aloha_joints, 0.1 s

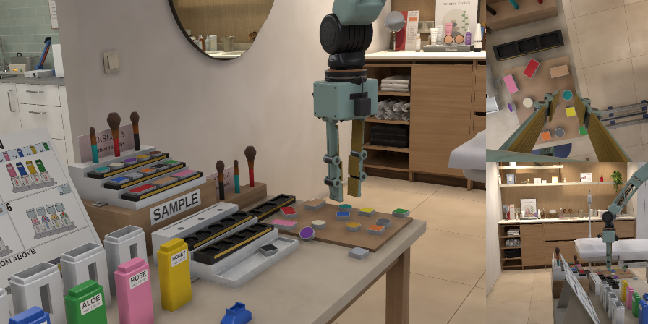R joints 29 35 107 1 38 -10, 673 -350 63, 0 2 -100, -34 -94 -2, 42. Torso joints 36. Camera 93 798 455, 58 -77 -25, -81 -59 -5
[0.505, 0.618, 1.872, 0.026, 0.657, -0.178, 0.24, 0.036]

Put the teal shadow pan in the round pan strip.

[0.498, 0.619, 1.876, -0.001, 0.649, -0.152, 0.24, 0.036]
